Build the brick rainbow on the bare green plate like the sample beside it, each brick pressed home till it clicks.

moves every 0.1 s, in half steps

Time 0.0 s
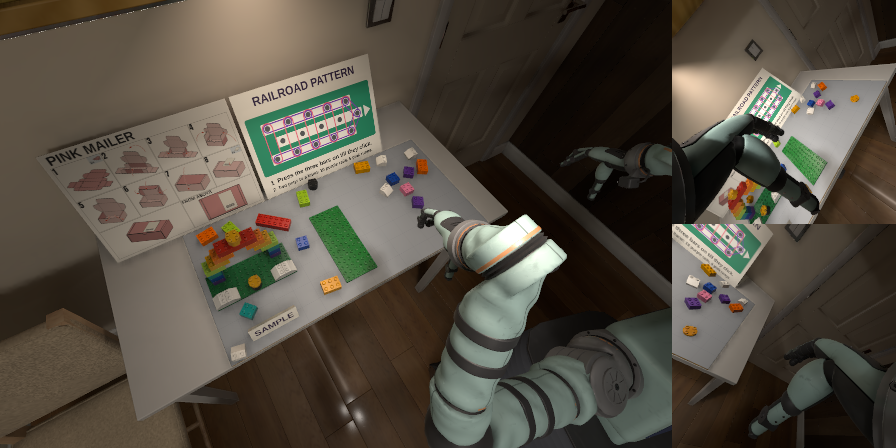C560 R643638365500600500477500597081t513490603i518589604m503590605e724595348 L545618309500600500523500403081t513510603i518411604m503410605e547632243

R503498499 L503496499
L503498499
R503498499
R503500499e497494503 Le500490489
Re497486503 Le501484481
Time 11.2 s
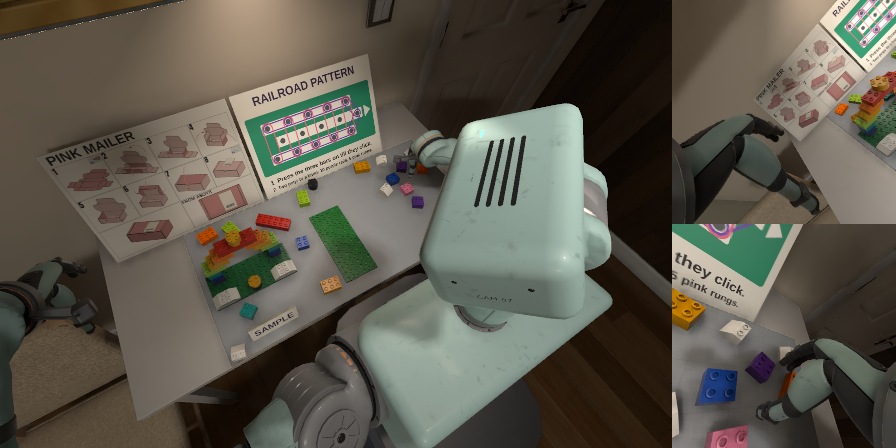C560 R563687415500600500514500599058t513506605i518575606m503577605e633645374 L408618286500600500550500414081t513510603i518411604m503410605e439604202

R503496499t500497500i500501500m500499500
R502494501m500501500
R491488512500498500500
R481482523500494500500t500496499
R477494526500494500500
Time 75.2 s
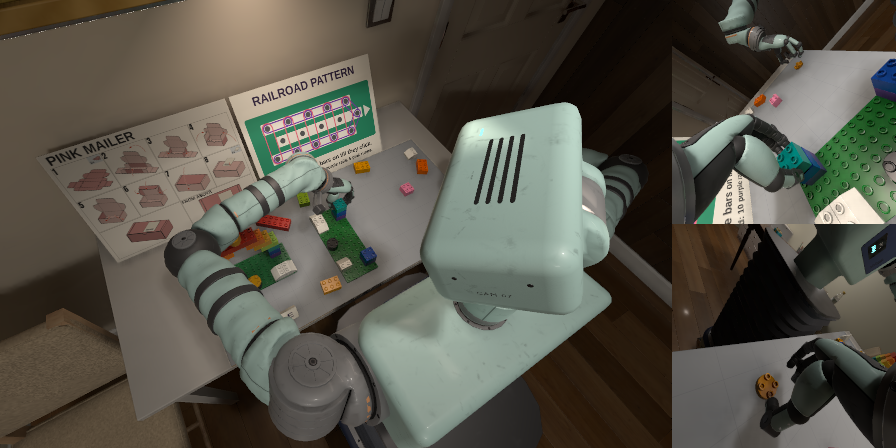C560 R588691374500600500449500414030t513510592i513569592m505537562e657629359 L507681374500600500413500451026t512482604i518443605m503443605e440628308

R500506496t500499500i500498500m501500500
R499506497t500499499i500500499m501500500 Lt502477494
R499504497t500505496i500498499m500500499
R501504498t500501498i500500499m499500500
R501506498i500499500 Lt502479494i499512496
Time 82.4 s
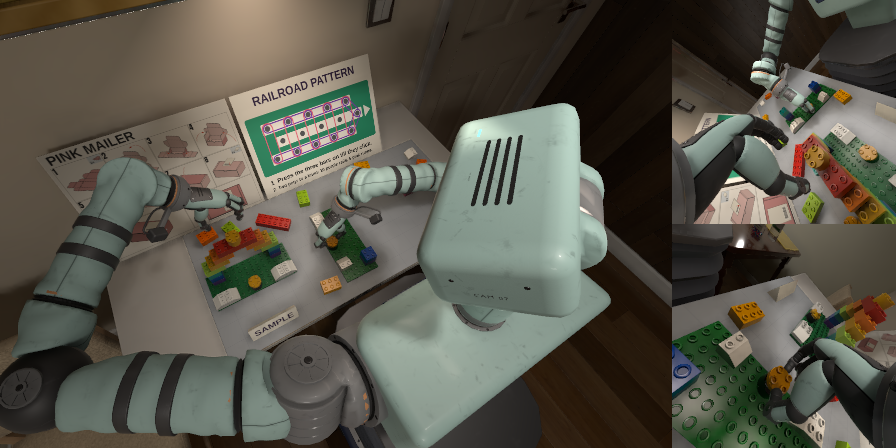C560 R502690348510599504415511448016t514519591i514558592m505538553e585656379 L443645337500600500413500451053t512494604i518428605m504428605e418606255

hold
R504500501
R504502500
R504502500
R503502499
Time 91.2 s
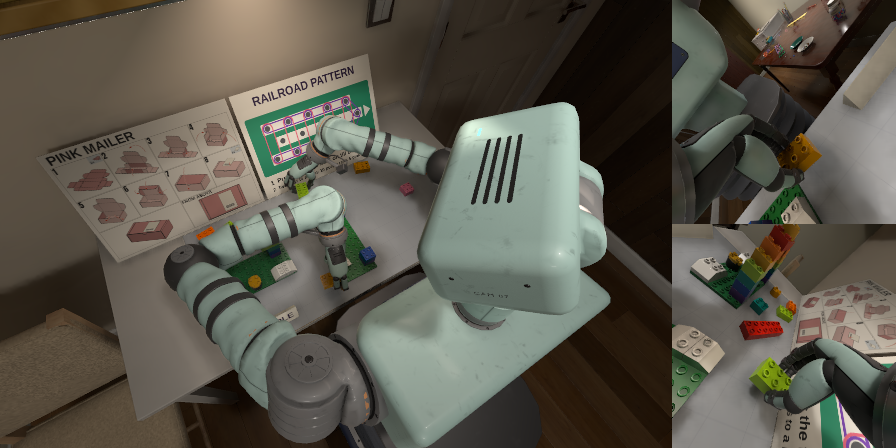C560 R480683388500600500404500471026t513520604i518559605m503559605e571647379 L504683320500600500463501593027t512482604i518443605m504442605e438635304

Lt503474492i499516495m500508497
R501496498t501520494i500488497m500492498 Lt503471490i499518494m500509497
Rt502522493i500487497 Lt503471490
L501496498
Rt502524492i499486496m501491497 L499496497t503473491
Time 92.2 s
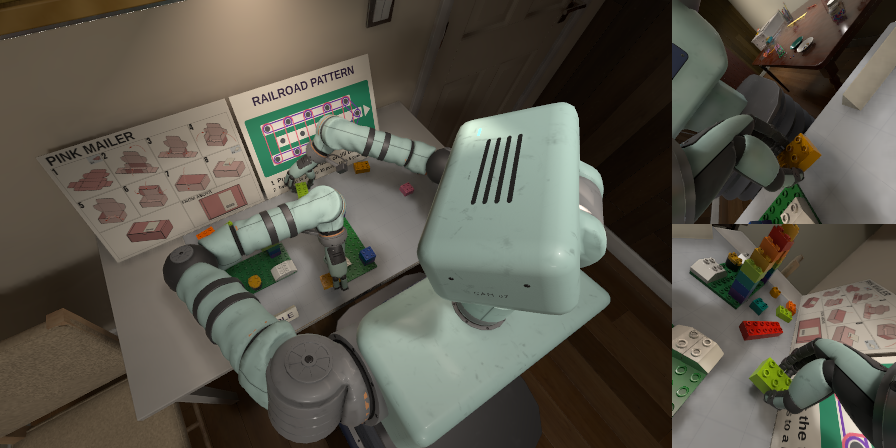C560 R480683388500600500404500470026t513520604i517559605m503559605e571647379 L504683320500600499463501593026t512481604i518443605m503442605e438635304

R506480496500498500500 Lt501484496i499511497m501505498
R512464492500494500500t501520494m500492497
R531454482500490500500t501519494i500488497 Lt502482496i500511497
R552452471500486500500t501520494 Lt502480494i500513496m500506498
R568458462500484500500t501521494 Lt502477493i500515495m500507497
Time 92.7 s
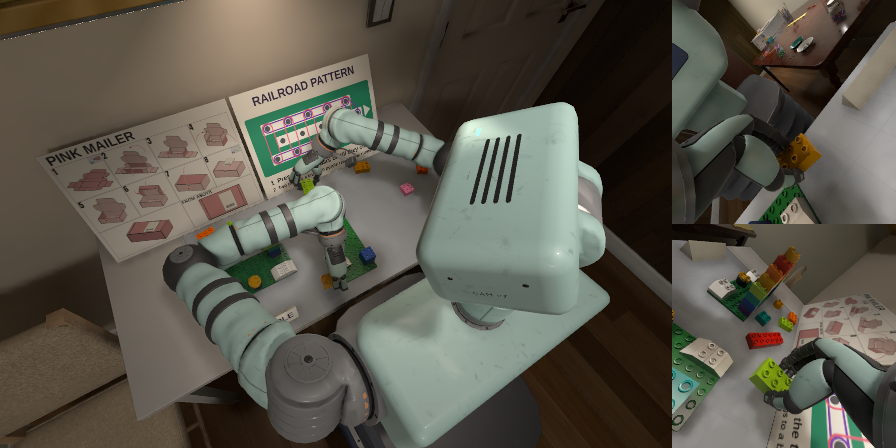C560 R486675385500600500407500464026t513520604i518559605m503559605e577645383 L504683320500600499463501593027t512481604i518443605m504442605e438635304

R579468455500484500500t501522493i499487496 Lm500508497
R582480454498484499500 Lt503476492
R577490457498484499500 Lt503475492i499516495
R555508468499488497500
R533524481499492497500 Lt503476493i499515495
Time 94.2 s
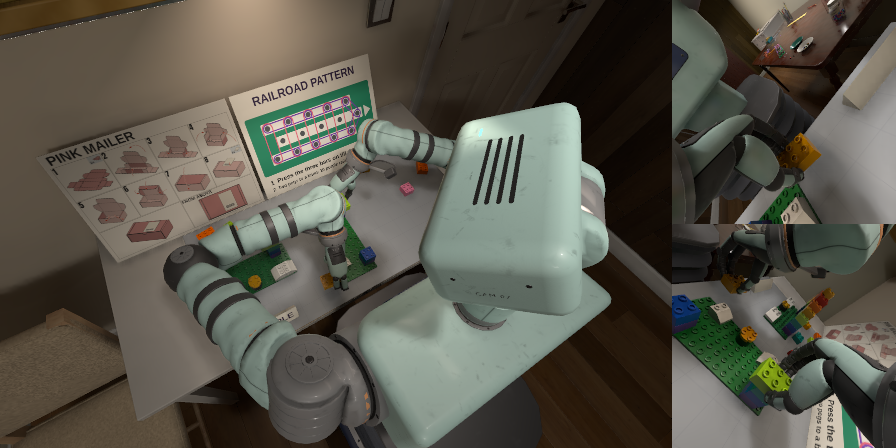C560 R507676373500600500414500449026t513520604i518559605m504559605e596649383 L504683320500600499463501593026t513481604i517443605m503442605e438635304

R499492497t502525492i499485496
R497494497
R497496497
R499500497500498500500 Lt502478494i499514496
R499502497t502523493i500485496
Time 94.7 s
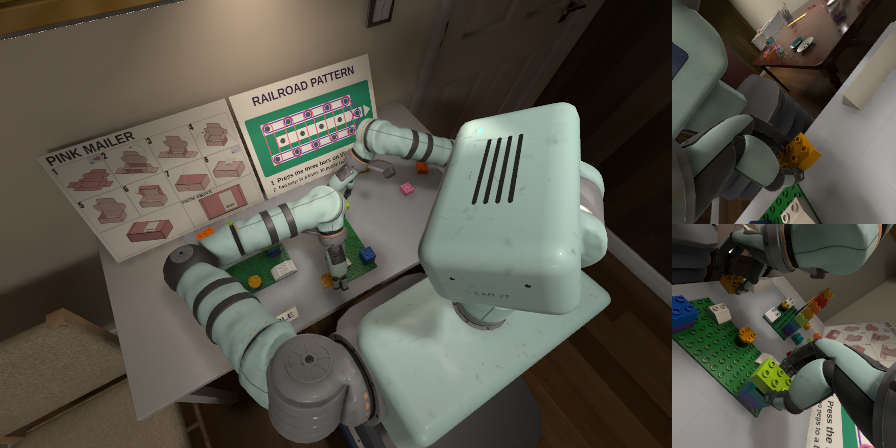C560 R506676373500600500414500449026t513520604i517559605m503559605e595649383 L504683320500600499463501593026t513481604i519443605m503442605e438635304

R501504498500500500500
R501508498
R501512498t501522493i500487496m501492498 Lt502480494
R500516500
R500518500
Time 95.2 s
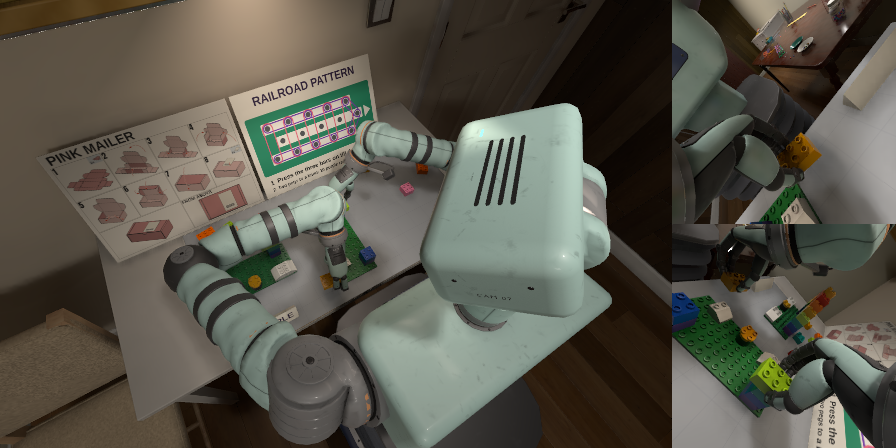C560 R506677373500600500414500449026t513520604i518558605m503559605e595650383 L504683320500600500463500593026t513481604i519443605m503442605e438635304

R502520501
Rt502527490i499484495m500491497
Rt503529490i499483495m500490497
Rt503529489
hold
R500510500t502521494i500488497m500493498 L499494502500496500500
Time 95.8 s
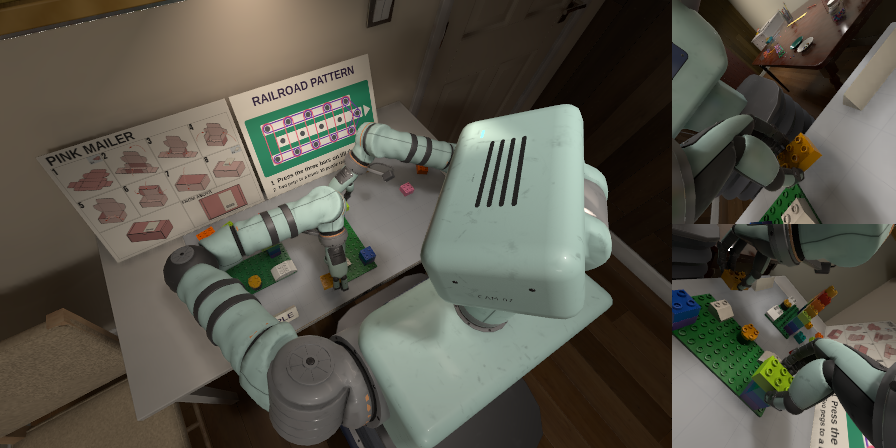C560 R506678373500600500414500449026t513520604i517558605m503559605e595651382 L504683320500600500463501593026t512481604i519443605m503442605e438635304

R501502498t500506499i500496500m500498500 L501482509500484500500
R501496496t500499500i500501500m500501500 L501472515500472500500
R501496498t500499500i500501500m500501500 L501472524500466500500
Rt500499500i500502500m500502500 L503474531500464500500
Rt500498500i500502500m500502500 L505478536500462500500
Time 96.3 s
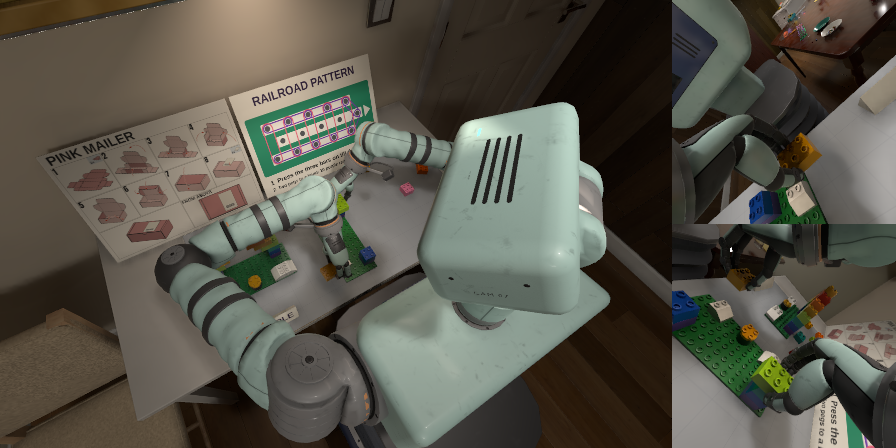C560 R506678373500600500414500449030t513518604i518560605m503560605e595650383 L504678326500600499441501581026t512481604i519443605m503442605e436631303

R503492497t500493500i500507500m500506500 L507480539500462500500
R501474496t500487500i500512500m500511500 L505482538500462500500
R504456500500502500500t500485500i500515500m500515500 L505484538500462500500
R519440512500508500500t500489500i500510500m500511500 L504486540500462500500
R539436528500514500500 L504486540502462501500
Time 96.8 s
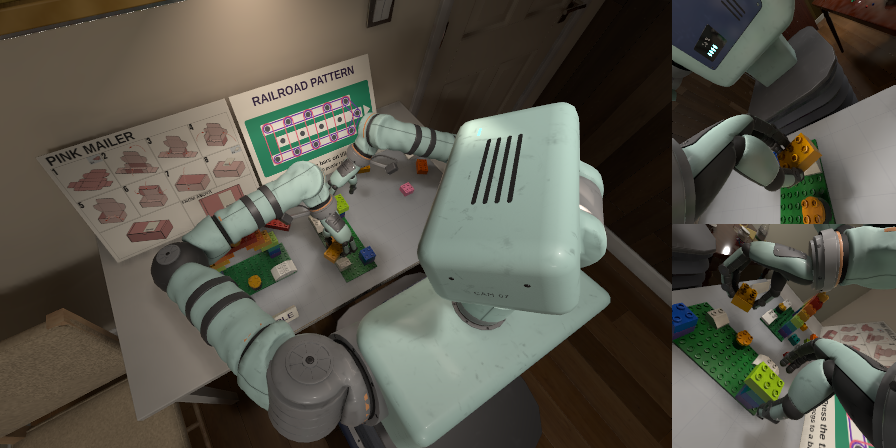C560 R508670374500600500413500451059t512503605i518575605m503575605e597645385 L505674337500600499416501555026t512481604i519443605m503442605e436630303

R563454543500516500500t500498500 L507484539502460501500
R580482554500518500500e577488495 L507484539500462500500
R586502561500518500500e580500486 L505486538500462500500
R584516560500518500500 L504486540500462500500
R583522557500518500500 L504484540500462500500
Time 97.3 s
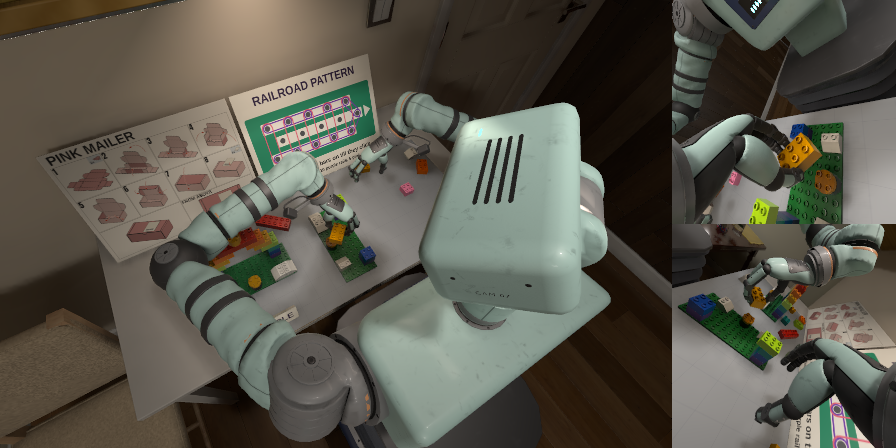C560 R528666389500600500406500467063t512501605i518576605m503577605e618641383 L506670349500600498402501521026t512481604i519443605m503442605e436628303

R583524557501518498500 L503484537503462499500
R583524557501518498500 L503484537503462499500
R583524557501518498500 L503484537500462500500
R582526559501518498500 L504486540500462500500
R582526559501518498500e538506474 L504486540502462501500
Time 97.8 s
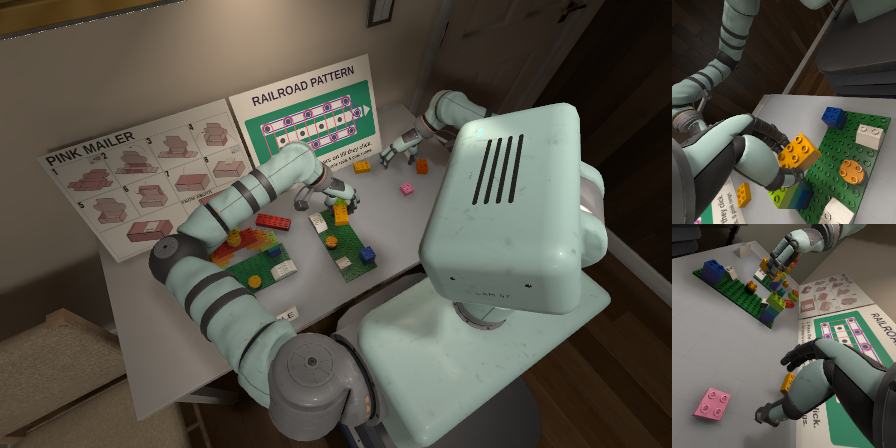C560 R551674406500600500401500483063t512501605i518576605m503577605e636639375 L507667360501600498401501485026t512481604i519443605m503442605e436625305

R583526557500518500500e533506474 L504490540502462501500
R579526556500518500500e528502478 L503496537500462500500
R574530552501516498500e520504482 L502508529501466498500
R566532545503516499500e512510485 L501520520503472499500
R544534530503512499500 L499522508502484501500
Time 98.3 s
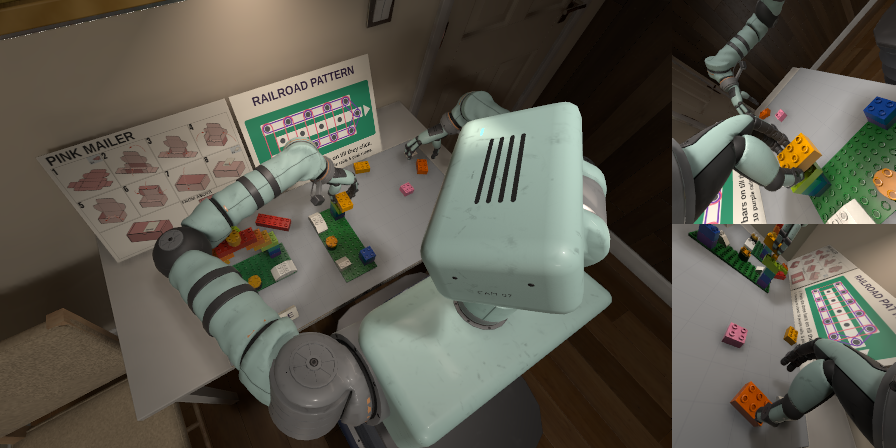C560 R572682421499600499400499499063t512501605i518576605m503577605e643641369 L508668370501600499411501453026t512481604i519443605m503442605e438624307

R521532512501508498500 L500518500500494500500
R506516502 L499512497
R500502500 L499506497
hold
hold
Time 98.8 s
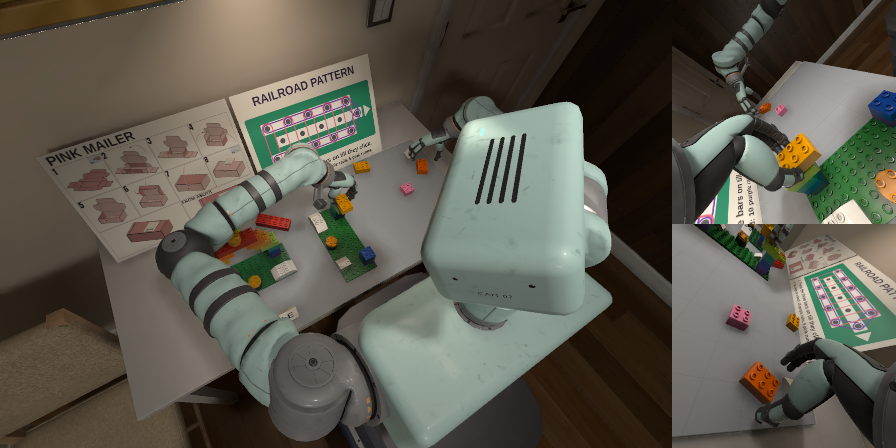C560 R575687424500600500400500503063t512501605i518576605m503577605e643643368 L508671370502600499413501451026t512481604i519443605m503442605e438626307

hold
hold
R497496497
hold
hold
R499500497i500499500m500499500
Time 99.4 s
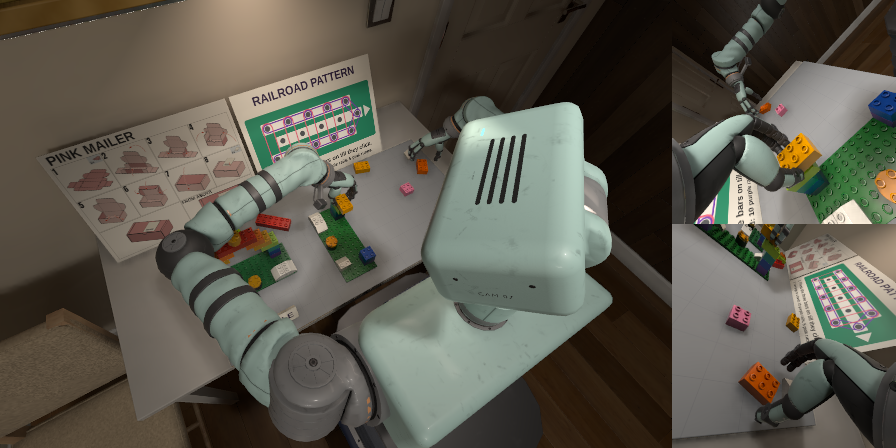C560 R575687423500600500400500503063t512501605i518576605m503577605e643643368 L508671370502600499413501451026t512481604i519443605m503442605e438626307

R497512497t500505500i500493500m500494500 L499496497
R495524496500502500500t500511500i500488500m500488500 L499494497
R495524496t500511500i500488500m500488500 L499494497
R497516497t500511500i500488500m500488500
Rt500510500i500490500m500489500
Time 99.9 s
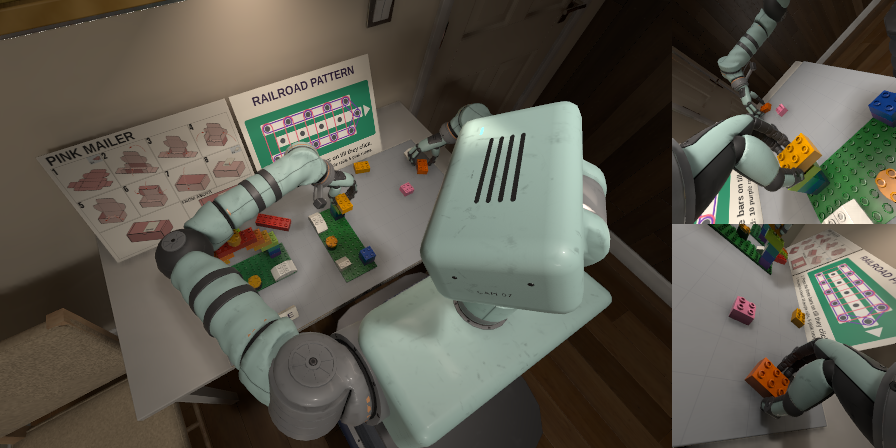C560 R574693423500600499400500504036t512513605i518561605m503562605e642646368 L508671370501600499413501451026t512481604i519443605m503442605e438625307

Rt500510500i500495500m500495500
Rt500505500m500498500 L499496497
Rt501510497i500492498m500497498 L498498499
Rt502521493i499484495m500491497 L498500499
Rt503529489i499478492m501488496 L499502497
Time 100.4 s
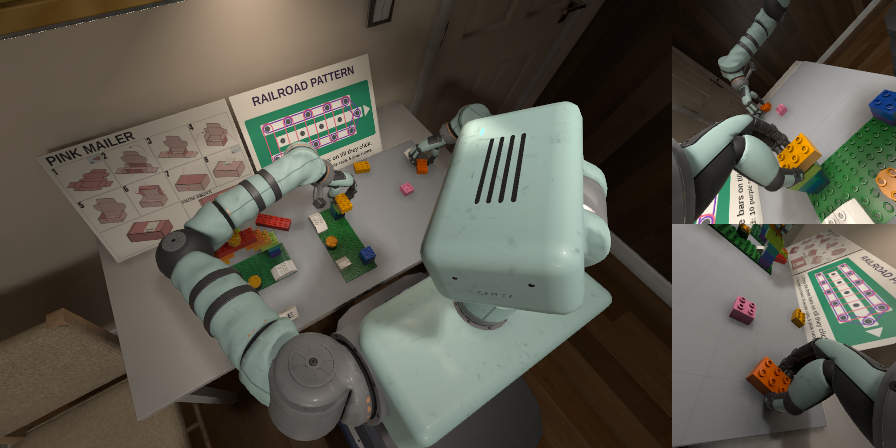C560 R574693423500600500400500504026t513519604i517557605m503558605e642646368 L508671371501600499413501451026t512481604i519443605m503442605e438625307

Rt503529489 L499504497
R501494496t503531488i500477492m501487496 L499508497
R501490496t503530489i500478492m500488496 L499512497
R499482497t502529490i500479493 L499516497
R498458499t502525492i499483494m500490497 L498518499t503478493i498515495
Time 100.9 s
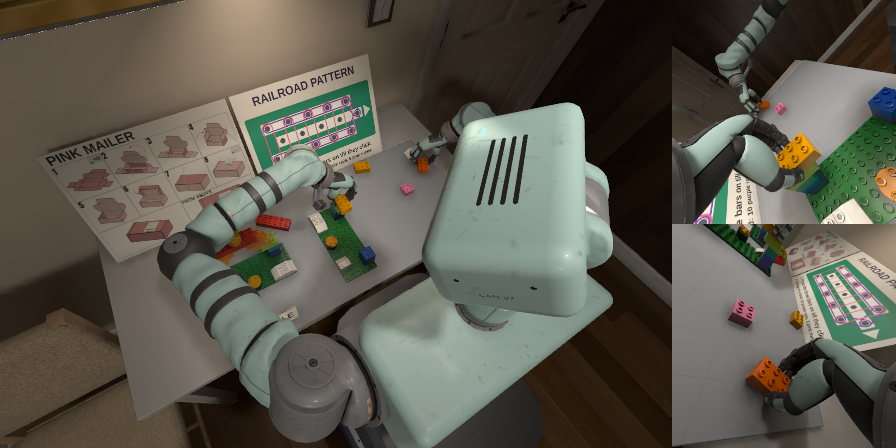C560 R574690423500600500400500504026t513518604i518556605m503557605e642645368 L508673371502600499413501451026t512482604i518443605m503443605e438627307

R498440499t502520494i499486496m500493498 L498520499t503476493m501507498
R499458497t501516496i499489497m500494498 Lt503474492i499516494
R498484499t501512497i499491498m500495498 Lt503473491i500517494m501508497
Rt501510498i500492498m500496498 L499500497t503472490
Rt501510498i500493498m500496499 L500492496t503471490i499518494
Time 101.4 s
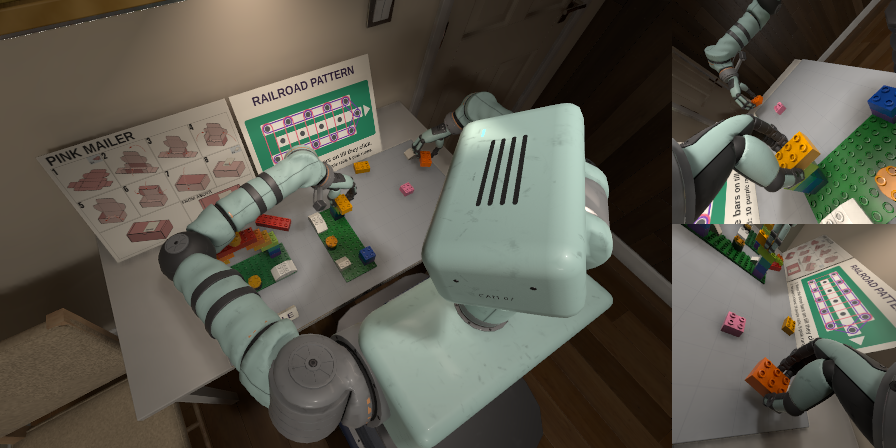C560 R574683423500600499400500504027t513517604i518556605m503557605e643641369 L508673371501600499413501451026t513482604i518444605m504443605e439627307

Rt501515496i500490497m500495498 L500492496
Rt502522494i499487496m500493498 L500492496t502472491
Rt502524493i499485495m500492497 Lt502474491i500517494
Rt502526492i499484494m500491497 Lt502476493i500515495m500507498
Lt502479494i500514496m500506498
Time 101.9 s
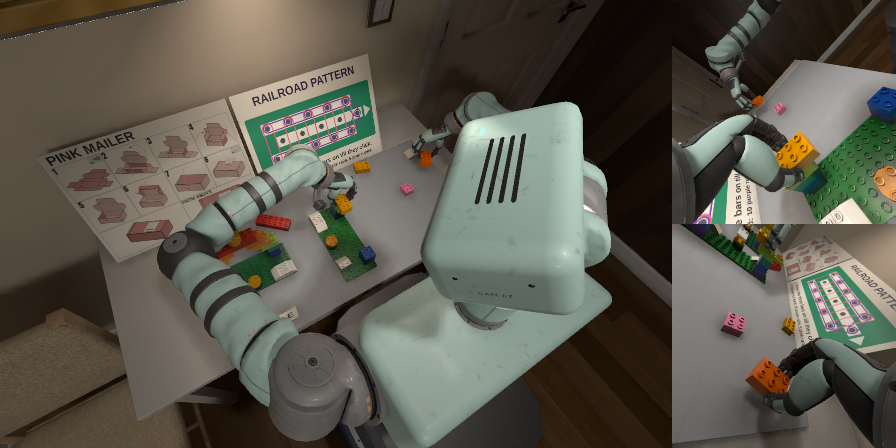C560 R574683423500600500400500504026t512518604i518556605m503557605e644641369 L508673371501600499413501451026t513482604i517443605m504443605e438626307

Lt502480495i500513496
Rt503524493i499485495 L497496497t501481495i500512496m500506498
L497496497t501482496i500512497m500505498
Rt502522494i499486496m501493498 Lt501483496i500511497
Ri500487496 Lt502478494i500513496m500506498
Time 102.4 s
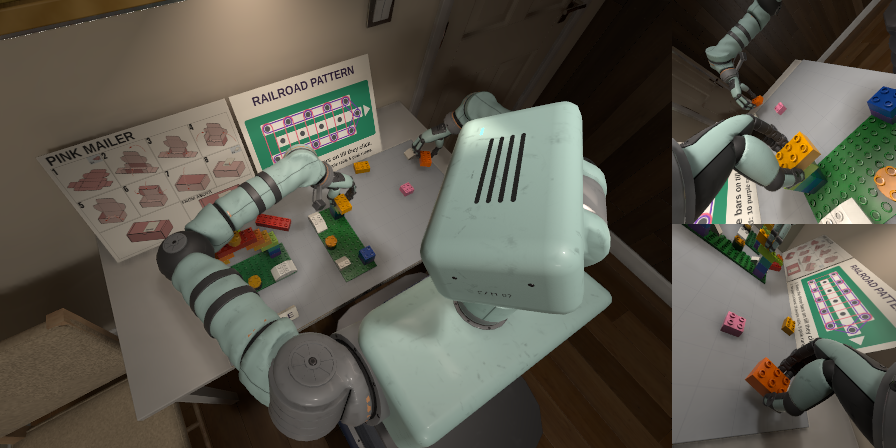C560 R574683423500600500400500504026t513517604i517556605m503557605e644641369 L508673371502600499413501451027t513482604i518443605m504442605e438626306

Rt502521495 Li500514496
Rt502520495i500488496m500494498 Lt502477493i499515495
Rt502518496 Lt501488498i499508498m500504499
Ri499489497 L500494496t500501500i499500500m500501500
Rt501517496 Li500499500m500499500
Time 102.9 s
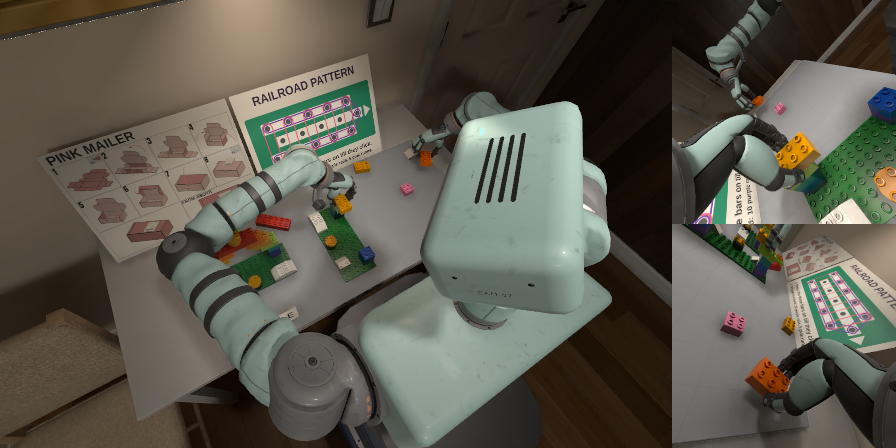C560 R574683423500600500400500504027t513517604i518556605m503557605e644641369 L508672371501600499413501451029t513483605i517442605m504442605e438626306

Rt502518496 Lt500501500i501498500m500498500
Lt500501500i501498500m500497500
Rt502519495i500488496 Lt500502500i500497500m500497500
L500484496t500508500i500491500m500492500
L500466496t500510500i500488500m500488500
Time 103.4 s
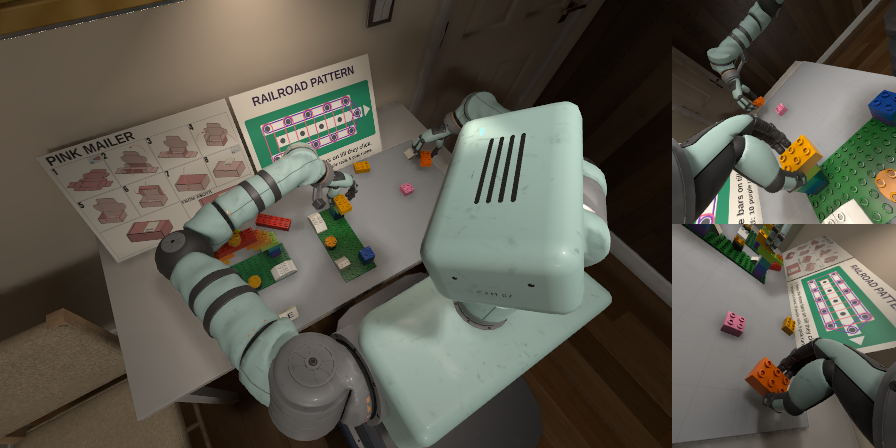C560 R574683423500600500400500504026t513517604i518556605m503557605e644641369 L508670370501600499413501451040t513488605i518436605m504436605e438626306

Rt501520495 L496450483t500508500i500490500
Rt501521494i499487496m500493497 L487438461
L480440435
L475456415i500499500
L476498418
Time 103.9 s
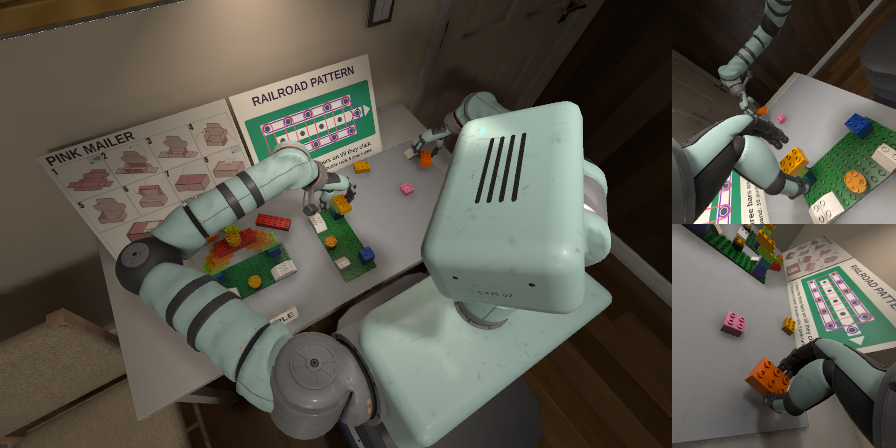C560 R574683423500600500400500504026t512518604i518556605m503557605e644641369 L503658356501600500413501451054t512494605i518428605m504428605e430616298

Rt502522494i499486496 L481552439
L486586463
L495596481
Rt502521494 L497582490
L500560494
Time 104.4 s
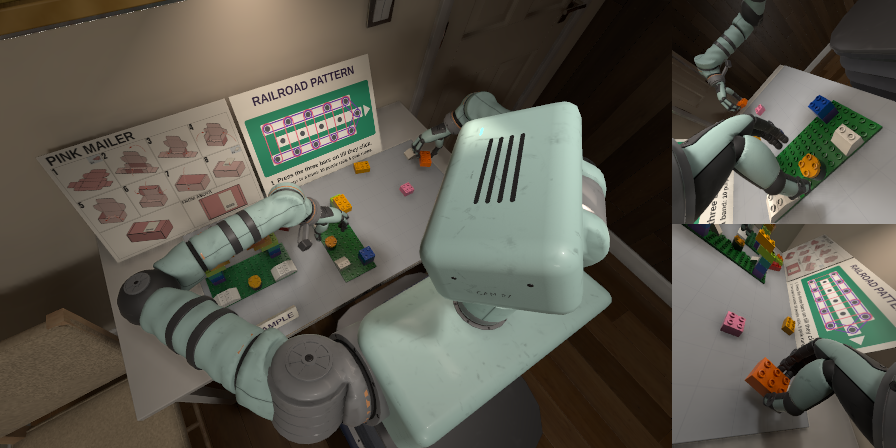C560 R574683423500600499400500504026t513518604i518556605m503557605e644641369 L501680349502600499413501451054t512494605i518428605m504428605e427629289

Rt502520495i499487496m501493498 L500536494
L500514496
Rt502519495
Ri500488496m500494498
hold
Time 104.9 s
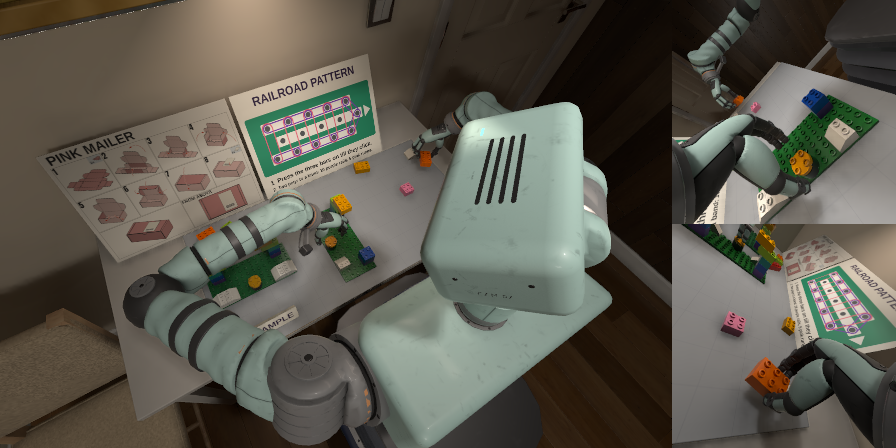C560 R574683423500600500400500504026t513517604i518556605m504557605e644641369 L501683349501600499413501451054t512494605i518428605m504428605e427632289

Rt501518495 Lt504498500i500497500
Lt526483499i501487498m499491501
Lt544463488i503467489m499472499
Lt543444473i504460481m500454488
Lt518437462i504466479m500458484
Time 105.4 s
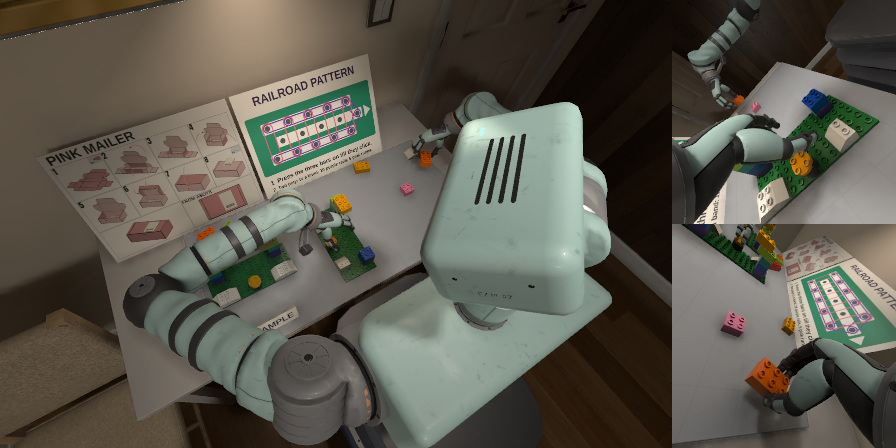C560 R574683423500600500400500504027t512517604i518556605m504557605e644641369 L501683349501600499413501451049t561454590i521393593m503393602e427632289

Lt492447465i502482486
Lt484469479i501492492m500490492
Lt489489493i499500500m500499498
Lt496504505i494518515m500518510
Lt495517511i491546525m500557512
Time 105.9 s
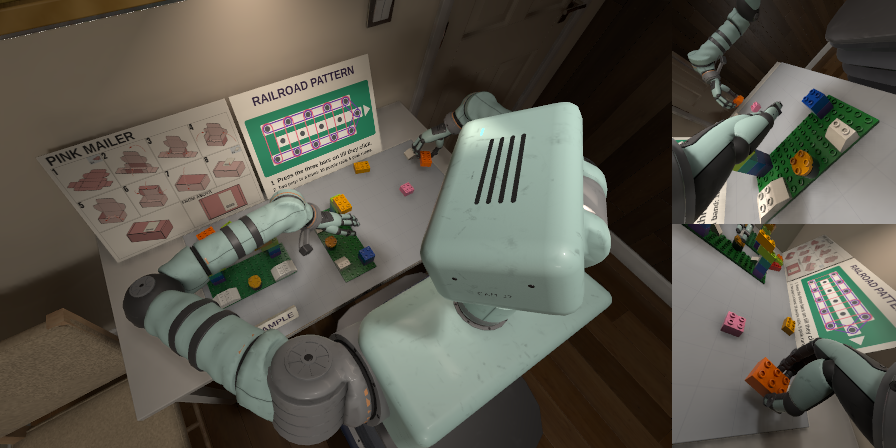C560 R574683423500600500400500504027t512517604i518556605m504557605e644641369 L501683349501600499413501451016t549417566i519389591m503386597e427632289

Lt487529511i494569520m501581485
Lt476537503i498562508m502567463
Lt476534496i501538499m502534461
Lt481523494i500513498
Lt491511497i500505499m500501493
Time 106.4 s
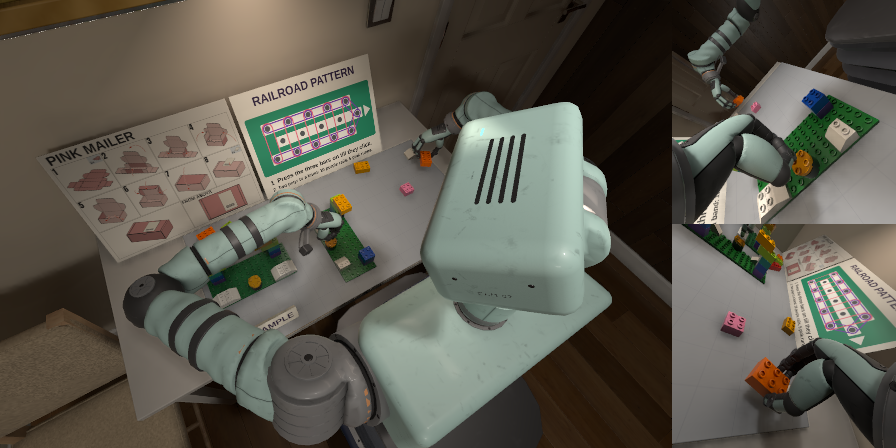C560 R574683423500600500400500504027t512517604i518556605m504557605e644641369 L501683349501600499413501451000t522460570i514456606m505463565e427632289

Lt495503497i500503499m500500497
Rt503521495i499487496m500493498 L497500497t498502498
L493504495
L491508495t499502499i500501500
L495510496
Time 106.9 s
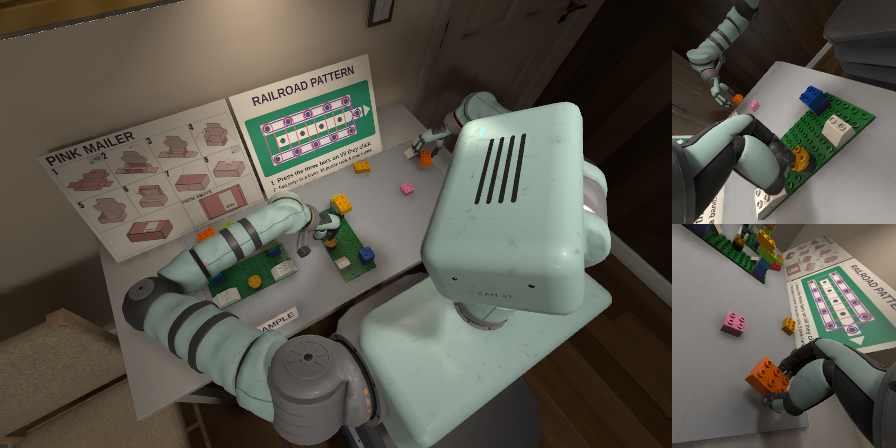C560 R574683423500600500400500504026t513517604i518556605m503556605e644641369 L500685348502600499413501451000t518463568i514459605m505463563e427633288

L499512497
L499514497
Rt501520495 L499516497
L499520497
L497514497
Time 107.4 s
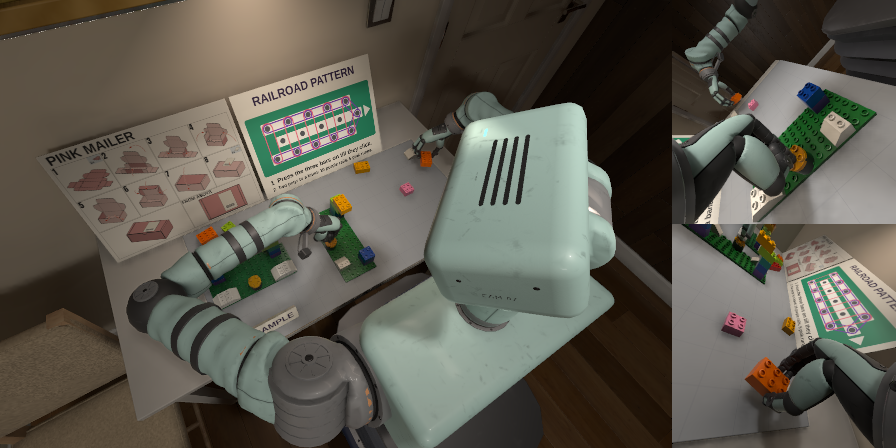C560 R575683423500600500400500504026t513517604i518556605m503556605e643641369 L501687349502600499413501451000t518463568i515462604m505463563e428635288

L495498496
L495480496
L497466497i499498501
L500466496i500499500
Rt501519495i499488496 L501480496
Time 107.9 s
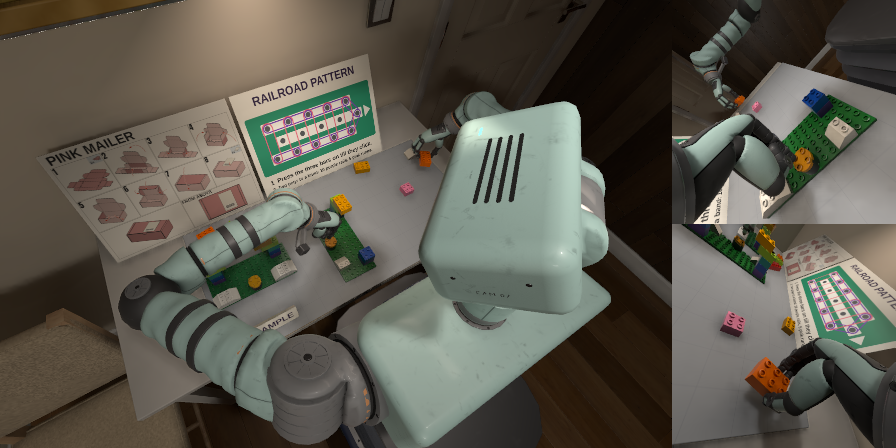C560 R574683423500600500400500504026t513517604i518556605m503556605e644641369 L500681348501600499413501451000t518463568i514460605m505463563e427631288

L501492496
L499496497i500501500
Li500502500
Li500501500
hold
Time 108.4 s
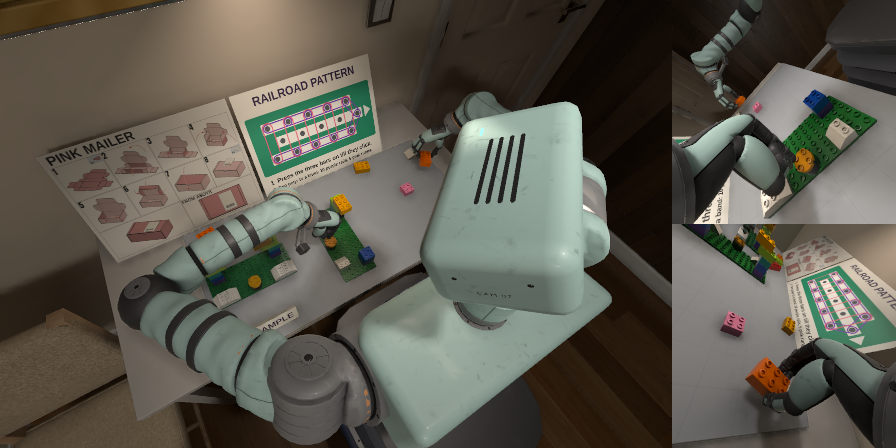C560 R574683423500600500400500504026t513517604i517556605m503556605e644641369 L500681348501600499413501451000t518463568i515460604m505463563e427631288

R493494491500498500500 L494494493i500499500
R480488479500494500500t501520495i500487496 L480490486
R460482463500490500500 L462486475
R443474448500488500500 L445482466
R430470437500484500500 L432478459i500499500
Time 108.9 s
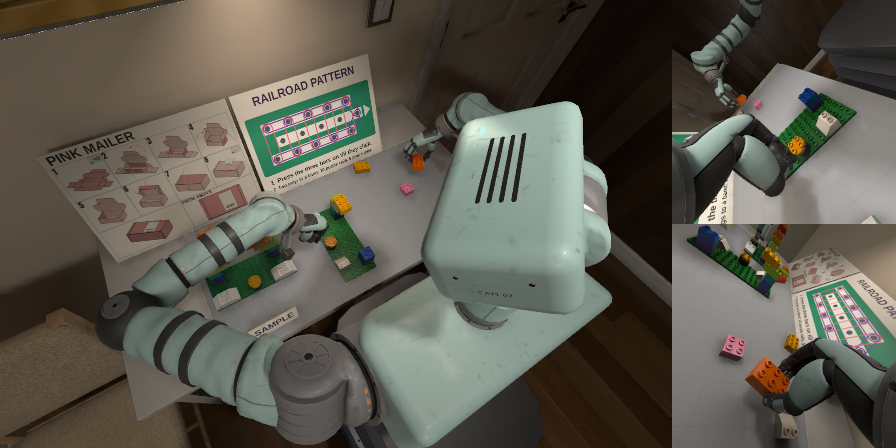C560 R564679415500600500400500496026t513517604i517556605m503556605e642640370 L490678343502600499413501451000t518463568i515462604m505463563e423627280

R423468432500482500500 L424474454
R421468431500482500500 L420472452i500499500
R421468431500480500500 L420472452i500499500
R421468431497480501500 L420474452
R423468432497482501500 L420474452i500499500
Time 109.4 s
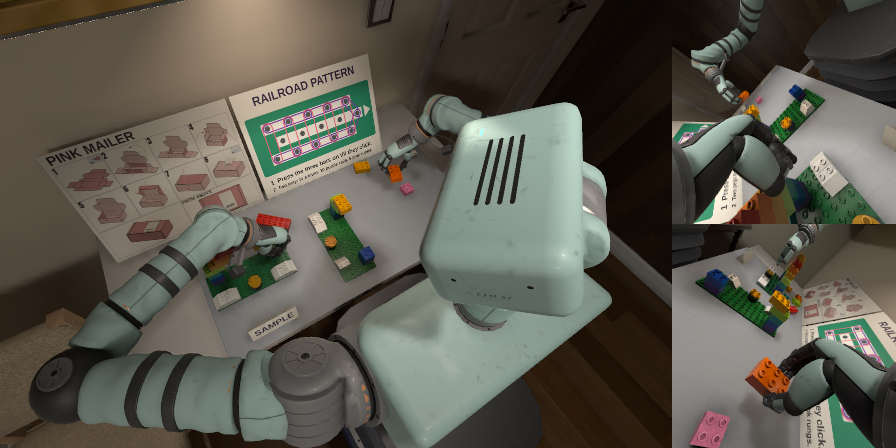C560 R543671396501600499402501478026t513517604i517556605m503556605e633640377 L468671330502600499413501451000t518464568i515463603m505463563e418618257

R423468432499482502500e437508530 L424474454
R421468431499482502500e429508529 L428474458i500499500
R421468431499482502500e423504528 L441478464
R423468432499480502500t500519495e417498526 L457484473
R425470433497480501500e414496523 L476490484
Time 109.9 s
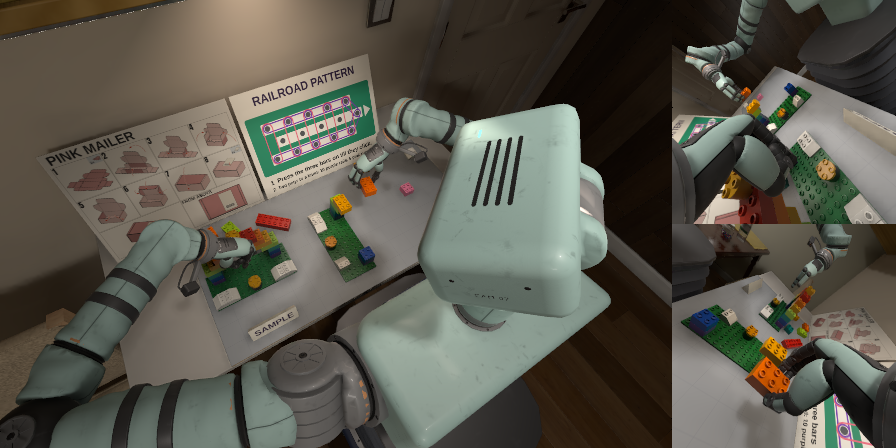C560 R521663378501600499408501461026t512517604i517556605m503556605e613640385 L452666321502600499413501451000t518464568i515463603m505463563e419609242

R426472435498482499500e410494517 L492494493
R438486444500486500500
R457508460499488502500 L503498499
R477522476499492502500 L503498499
R494520489
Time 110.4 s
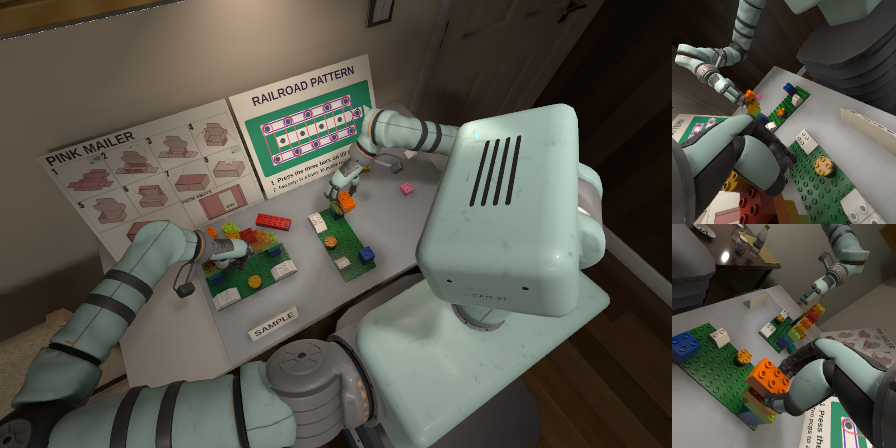C560 R508664366501600499413501451026t512517604i517556605m503557605e596641386 L451666320502600499413501451000t518464568i515463603m505463563e420608241

R503514497
R504510500
hold
R502500501
hold
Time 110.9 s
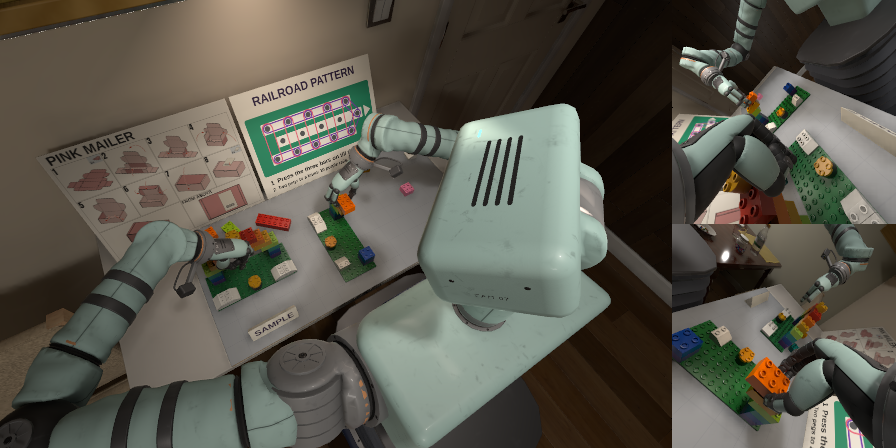C560 R508666366501600499413500451026t512517604i517556605m503557605e596643386 L451666320502600499413501451000t518464568i515463603m505463563e420608241

hold
hold
hold
L504496501
hold
L504498500
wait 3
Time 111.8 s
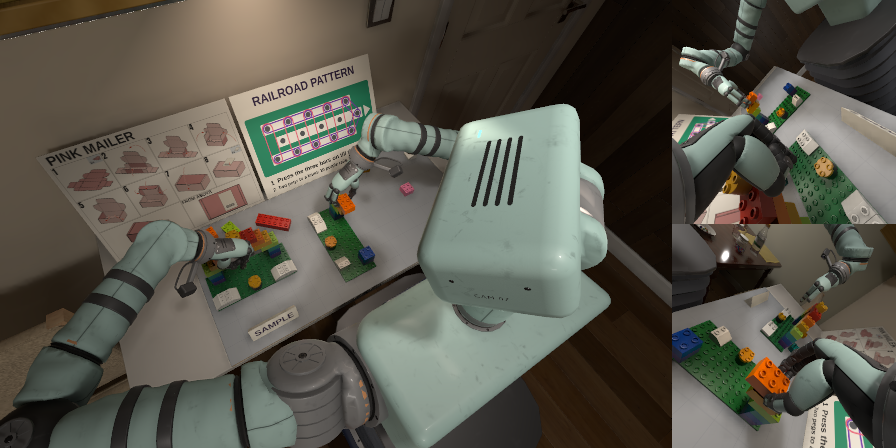C560 R508667366501600499413500451026t512517604i517556605m503557605e596643386 L452666320502600499413501451000t518464568i515463603m505463563e420609241

R503496499
R503492499
hold
R501496498 L503496499
R501500498
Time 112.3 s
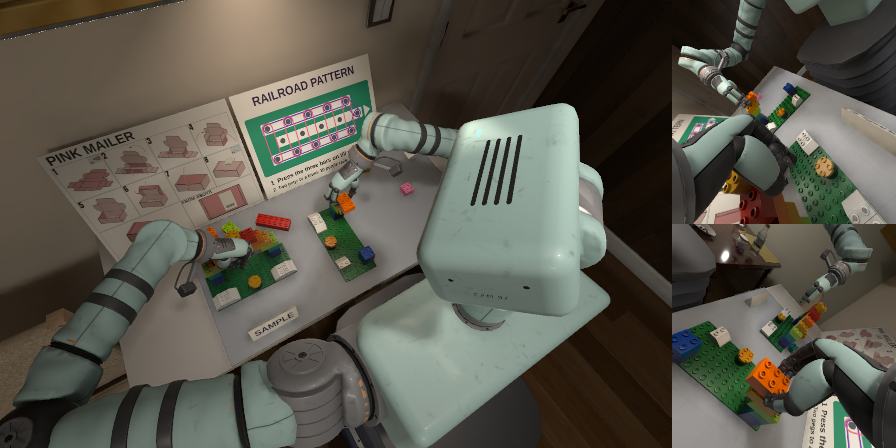C560 R508666366501600499413500451026t512517604i517556605m503557605e596643386 L452666321502600499413501451000t518464568i515463603m505463563e420608241

R503502499
R503504499
R502508501
R501514503
R500518504
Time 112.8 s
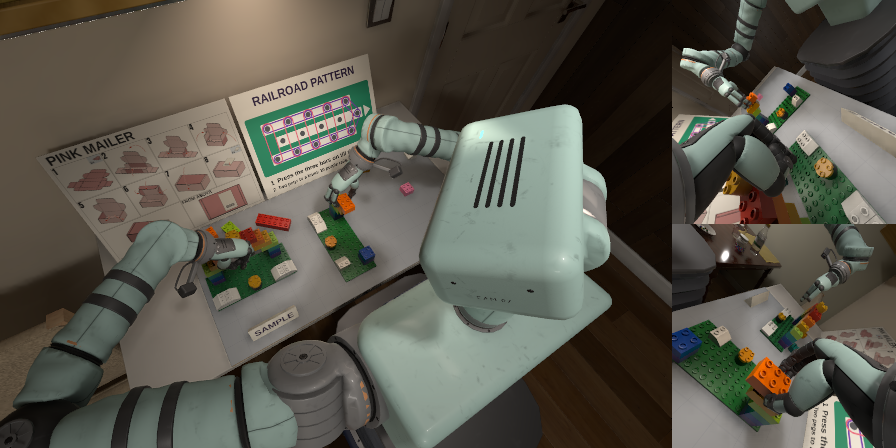C560 R508667366501600499413500451026t512517604i517555605m503556605e596644386 L452666320502600499413501451000t518464568i515463603m505463563e420608241

R499522508t502522494i500487496m500493497
R499522508t503524494i500486496m500492497
Rt502524493i500486495
R502504501t502525493
R506494496t502523494m501493498
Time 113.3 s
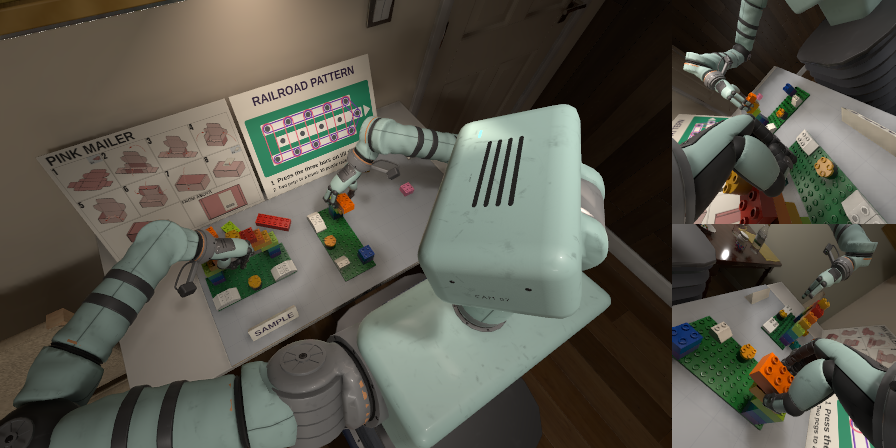C560 R507670367501600499413500451026t512517604i518555605m503556605e596645385 L452666321502600499413501451000t518464568i515463603m505463563e420609242

R507484492i499487496
Rt502524494
R503490497t502520495i499489497m500494498
R503494497
Rt502519495
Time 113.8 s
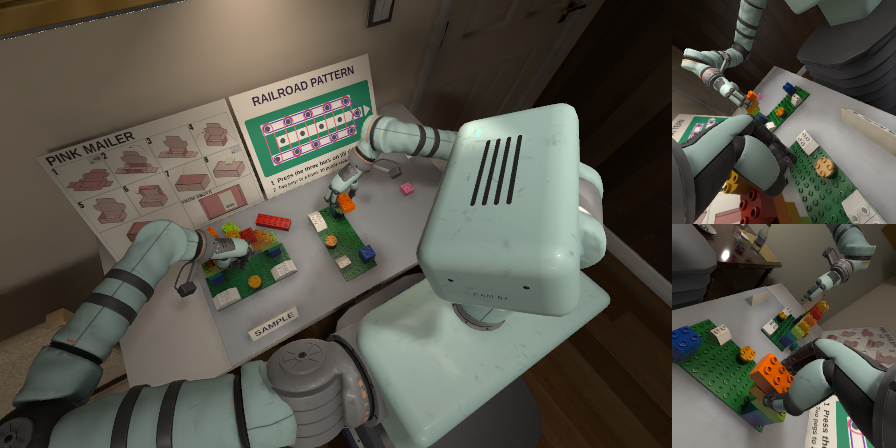C560 R508668366501600499413501451026t512517604i517556605m504556605e596644386 L452666321502600499413501451000t518464568i515463603m505463563e420608241

Rt501518496
hold
R504496500
R506496500i500489497m500494498
Rt502518496
